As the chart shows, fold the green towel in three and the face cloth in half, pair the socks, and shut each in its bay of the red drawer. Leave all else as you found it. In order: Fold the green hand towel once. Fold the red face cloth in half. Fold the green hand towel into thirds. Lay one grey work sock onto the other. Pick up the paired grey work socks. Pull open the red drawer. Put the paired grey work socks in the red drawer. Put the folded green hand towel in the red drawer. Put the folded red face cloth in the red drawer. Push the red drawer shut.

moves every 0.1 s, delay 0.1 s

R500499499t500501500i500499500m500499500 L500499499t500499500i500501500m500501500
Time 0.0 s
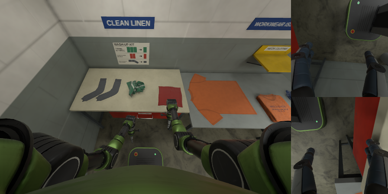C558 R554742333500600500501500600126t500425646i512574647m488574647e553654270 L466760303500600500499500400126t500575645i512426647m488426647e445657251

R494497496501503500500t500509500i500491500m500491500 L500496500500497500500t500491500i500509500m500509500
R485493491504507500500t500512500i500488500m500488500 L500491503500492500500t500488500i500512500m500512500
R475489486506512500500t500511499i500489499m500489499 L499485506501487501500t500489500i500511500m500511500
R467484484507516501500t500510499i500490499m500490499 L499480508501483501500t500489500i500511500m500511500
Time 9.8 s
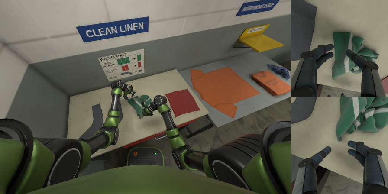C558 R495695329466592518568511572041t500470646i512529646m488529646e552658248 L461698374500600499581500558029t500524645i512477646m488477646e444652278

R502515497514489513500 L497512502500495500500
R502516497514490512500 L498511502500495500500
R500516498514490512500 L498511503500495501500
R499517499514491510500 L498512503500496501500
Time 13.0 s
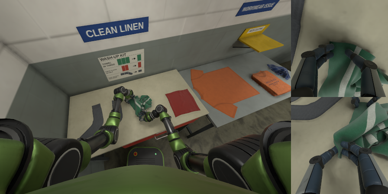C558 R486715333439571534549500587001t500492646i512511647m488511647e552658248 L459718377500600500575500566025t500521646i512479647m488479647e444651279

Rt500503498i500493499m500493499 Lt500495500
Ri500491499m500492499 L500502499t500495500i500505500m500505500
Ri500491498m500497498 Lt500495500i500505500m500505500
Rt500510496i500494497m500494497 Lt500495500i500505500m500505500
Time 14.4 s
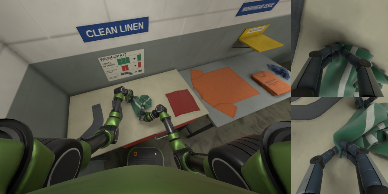C558 R486715333439571534549500587000t500493647i512507647m488508647e552658248 L459718377500600500575500566000t500509646i512492647m488492646e444651279

hold
hold
hold
R503488495499503502500 L503488498500502500500
R505475490497506504500 L507472497499506500500
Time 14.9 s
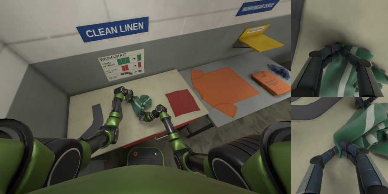C558 R486714333439571534549501587000t500493647i512507647m488508647e552658248 L460718377500600500575500566000t500509645i512492647m488493646e444651279

R507461485495510506500 L511455497500510500500
R509452482495512508500 L514444496500512500500
R512448481495513509500 L517440496500512500500
R515447483495512509500 L520439497501511500500
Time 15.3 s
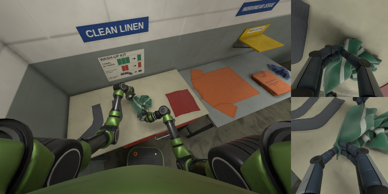C558 R489700328438569538559509580000t500493646i512507647m488508647e554658238 L464702376500600500582500557000t500509645i512492647m488493646e444651279

R521447488495511508500 L525442499502510501500
R527448494496509507500 L531445499503508501500
R532449498497508507500 L535447500504506502500
R535449500498507506500 L538447500505505502500
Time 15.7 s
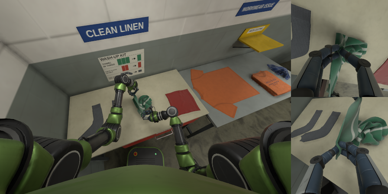C558 R499679324437565542568521570000t500493646i512507647m488508647e555656227 L475679376498600505589499546000t500508645i512492647m488493646e448649283

R536449501499507506500 L539448500506504502500
R537449501499507506500 L539448500506504502500
R537450501498507506500 L539449500506504502500
R536449501498506506500 L539448500506505503500
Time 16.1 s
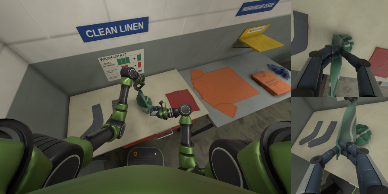C558 R512660325436561547572528563000t500493646i512507647m488508647e551656228 L489660376496599512591499541000t500508645i512492647m488493646e455646289

R536449502498506506500 L539449500506505503500
R537449502499506507500 L539449500506505503500
R537450502499507509500 L539449501506504503500
R536449502499507510500 L539448502506503503500
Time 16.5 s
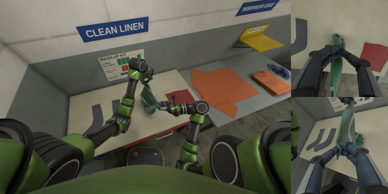C558 R525642325434556551574536557000t500494646i512506647m488508647e550657235 L503642377493598520593500536000t500508645i512492647m488493646e464640296

R534449503499506509500 L538448503506503503500
R533449504500504507500 L537448506507502502500
R532449506501503504500 L536448508507501502500
R531449507502503502500 L536448510508501502500
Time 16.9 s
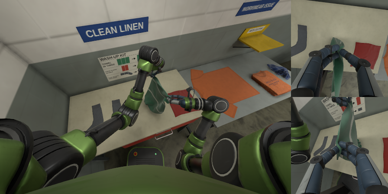C558 R536626327433550554574542552000t500494646i512506647m488508648e553658244 L515625379490596527594500533000t500508645i512492647m488493646e472632302

R530448507503503501500 L535448510508500502500
R529450506503503501500 L534450510508500502500
R526455505503503502500 L529455509507500502500
R521463504502503502500 L524463507506500502500
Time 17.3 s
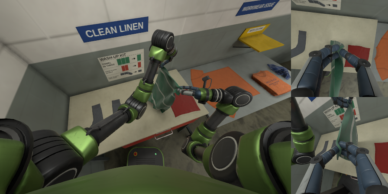C558 R549605330434547558575542551000t500494646i512506647m488508648e567654263 L529605383487592537594500533000t500508645i512492647m488493646e486617308

R512477502 L514476503504500501500
hold
hold
hold
